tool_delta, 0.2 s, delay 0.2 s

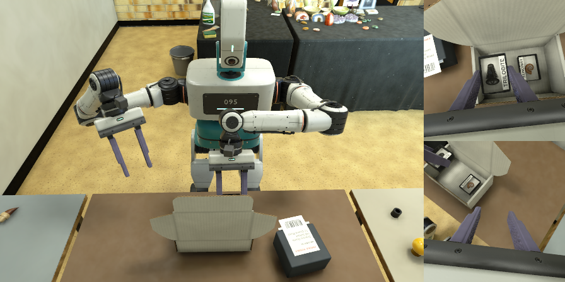R -227 603 532, 27 85 -46, -86 0 -51, 58. L 50 707 472, 2 88 -48, -100 1 -3, 57. Base. Camera 827, -1 68 73, 100 1 0

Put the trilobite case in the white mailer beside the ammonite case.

R500500500500500500500 L504517502498501502493 B500500500
